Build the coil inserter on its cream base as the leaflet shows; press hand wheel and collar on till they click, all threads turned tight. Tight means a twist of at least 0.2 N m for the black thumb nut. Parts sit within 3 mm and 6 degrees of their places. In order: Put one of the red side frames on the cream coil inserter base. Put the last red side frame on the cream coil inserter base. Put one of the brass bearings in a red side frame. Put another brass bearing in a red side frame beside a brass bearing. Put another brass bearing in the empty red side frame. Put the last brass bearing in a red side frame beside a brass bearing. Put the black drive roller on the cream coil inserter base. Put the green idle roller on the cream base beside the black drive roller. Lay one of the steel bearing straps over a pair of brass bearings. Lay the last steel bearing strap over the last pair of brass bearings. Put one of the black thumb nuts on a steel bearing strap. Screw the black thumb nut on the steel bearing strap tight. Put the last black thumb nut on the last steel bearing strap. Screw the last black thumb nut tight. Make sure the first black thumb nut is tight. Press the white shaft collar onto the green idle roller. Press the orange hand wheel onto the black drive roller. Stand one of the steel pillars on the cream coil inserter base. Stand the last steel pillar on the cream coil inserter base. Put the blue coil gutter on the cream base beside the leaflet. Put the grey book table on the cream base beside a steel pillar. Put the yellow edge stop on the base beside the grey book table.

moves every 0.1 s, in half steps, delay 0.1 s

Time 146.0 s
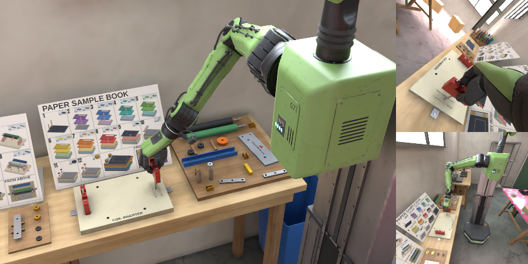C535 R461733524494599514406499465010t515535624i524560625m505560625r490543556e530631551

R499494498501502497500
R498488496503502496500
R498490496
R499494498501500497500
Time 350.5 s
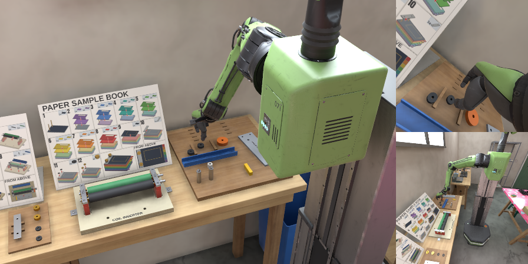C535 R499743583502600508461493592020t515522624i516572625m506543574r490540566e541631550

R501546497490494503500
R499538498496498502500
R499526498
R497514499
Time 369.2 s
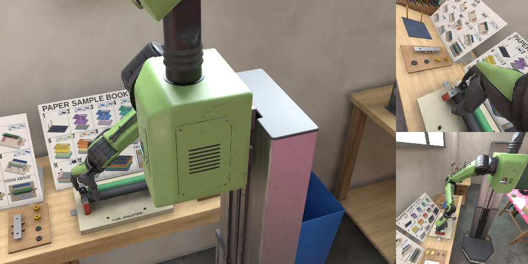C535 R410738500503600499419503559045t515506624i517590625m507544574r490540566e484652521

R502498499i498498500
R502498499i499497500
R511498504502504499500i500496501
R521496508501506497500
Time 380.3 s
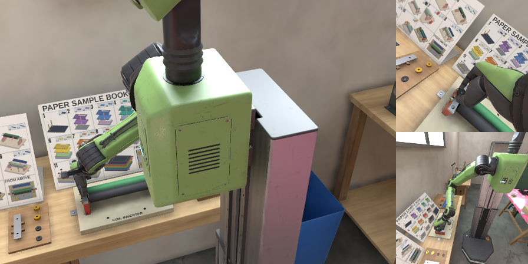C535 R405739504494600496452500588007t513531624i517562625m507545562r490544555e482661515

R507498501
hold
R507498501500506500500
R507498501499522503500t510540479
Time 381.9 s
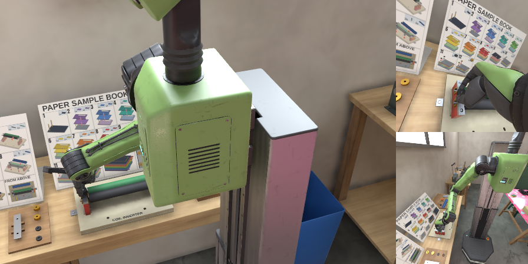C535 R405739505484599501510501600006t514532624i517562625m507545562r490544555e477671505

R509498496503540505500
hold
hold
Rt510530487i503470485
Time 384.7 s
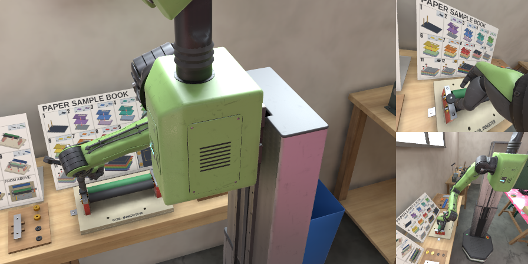C535 R412732507481598510532496595019t515523624i516571626m507544574r490540566e479673505

B442500500
B436500500
B433500500
B431500501
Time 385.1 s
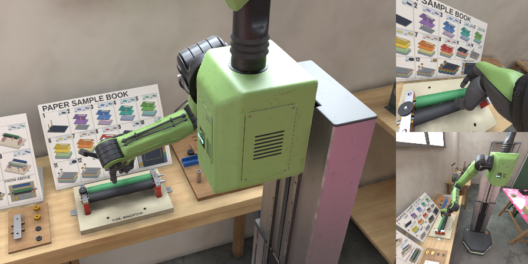C535 R436731514481598510532497595019t515523624i516571626m507544574r490540566e501673512

B433500501
B436500501
B441500500
B449500500
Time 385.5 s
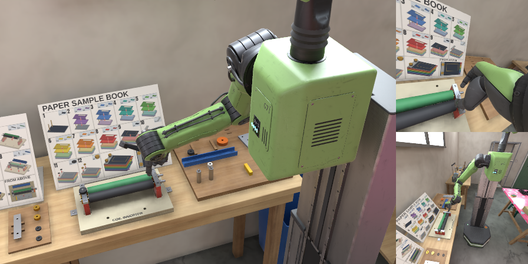C535 R463731523481598510531497595019t515523624i516571626m507544574r490540566e528673521

B459500500
B470500500
B481500500
hold
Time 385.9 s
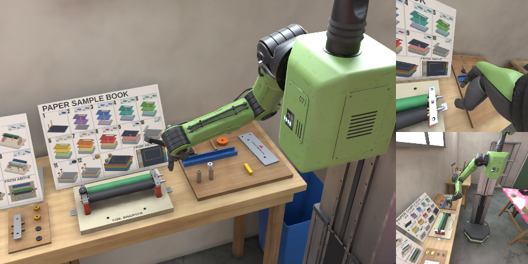C535 R478731528481598509531497595019t515523624i516571626m507544574r490540566e545673526

hold
hold
hold
hold
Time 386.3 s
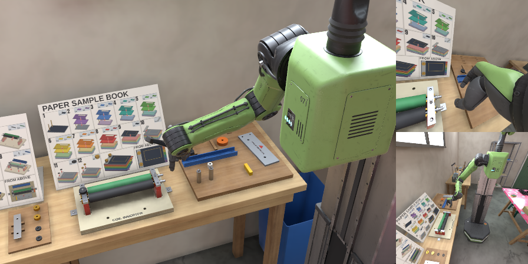C535 R478732528481598510531497595019t515523624i516571626m507544574r490540566e547673527

hold
hold
hold
R505504529506490499500t500499501i499501500
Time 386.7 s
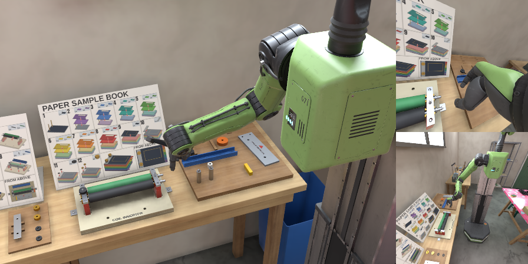C535 R478731528481598510531497595019t515523624i516571626m507544574r490540566e547673527

R512506563512480497500
R520506597517468494500
R521504614518458491500
R521500612519450489500
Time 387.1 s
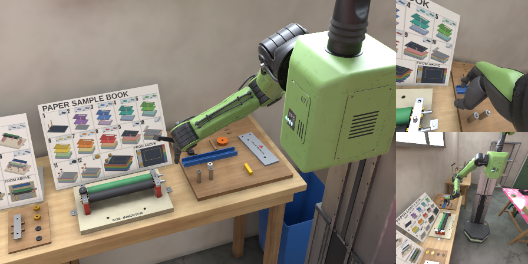C535 R481733543482597515515487598021t514522625i515572626m507544574r490540566e549666535

R517496600515448484500
R513492583511448481500
R511492570510448480500
R511494555507450477500
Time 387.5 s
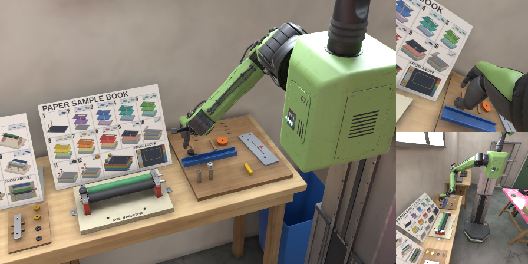C535 R485732563487597519476478595021t514522625i515572626m507544574r490540566e550645549

R512498543503452474500
R511502528499456474500
R511504519497460475500
R511504510497468479500
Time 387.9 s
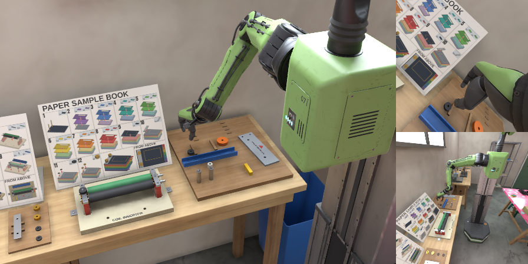C535 R487732570497598518446483583021t514522625i515572626m507544574r490540566e542628556

R512504506498478483500
R508502503500488491500
hold
hold
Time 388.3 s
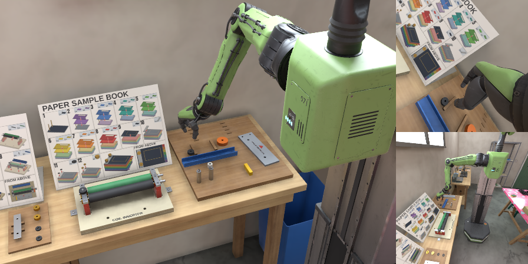C535 R490732572506598517431492572021t514522625i515572626m507544574r490540566e536621556

hold
R500516504491496500500
R501536511480494501500
R502556514478490504500
R505566511478488506500
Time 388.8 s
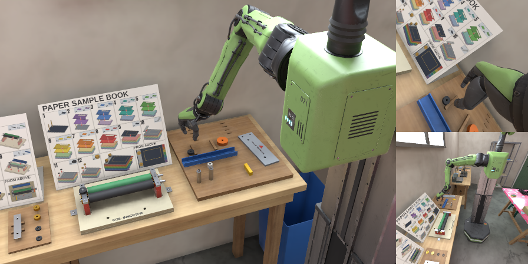C535 R490736573506599510429497571021t514522625i515572626m507544574r490540566e540624556

R504570500484490508500
R501562493
R497550493498498505500
R496536497
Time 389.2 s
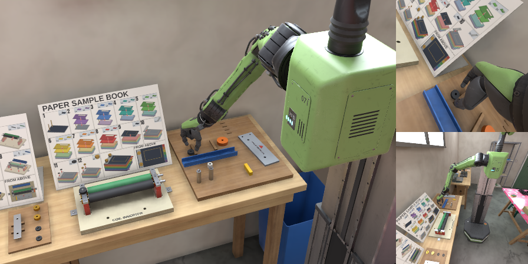C535 R491749573501600499425501566021t514522625i515572626m507544574r490540566e553642551

R498518501
R498506501
hold
hold
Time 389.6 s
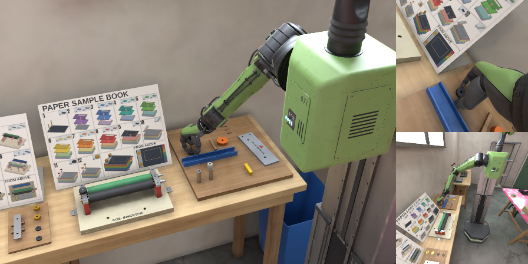C535 R490754573500600499425500566021t514522625i515572626m507544574r490540566e554648547

Rt500506500i500495500
Rt500507500i500494500
Rt500507500i500494500
Rt501501499i501494500
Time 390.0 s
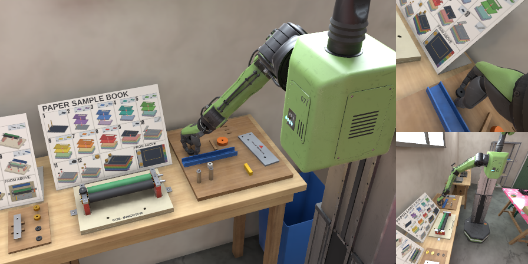C535 R490754573500600499425500566016t515525625i515567626m507544574r490540566e554648547

Ri501494500
Rt500500499i500494500
R500500500i501494500
Ri501493500
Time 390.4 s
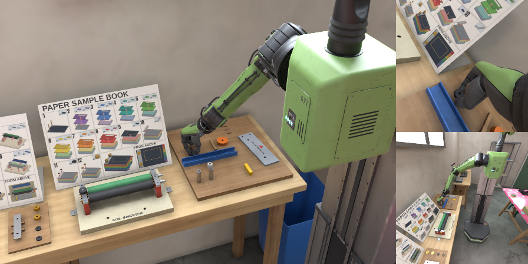C535 R490754573500600499425500566014t515524625i515561626m507544574r490540566e554648547

Rt500504500i501496499
Rt500511498i501490496m500500499r500500498
Rt501517496i502485494m500500497r500500497
Rt500511497i501491496r500500497
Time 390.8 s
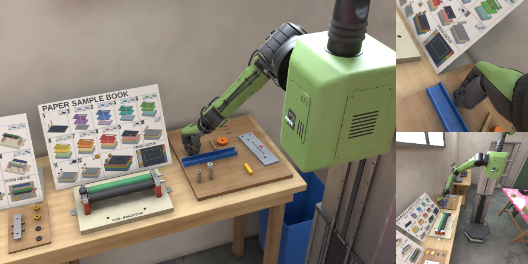C535 R490754573500600499425500566011t515525625i516558626m507544573r490540565e554648547

Rt500509498i501493497m500500497r500500497
R500494500m500500497r500500497
R501488502502502499500i501492498m500500497r500500497
R498476505505504497500t500508498m500500497r500500497
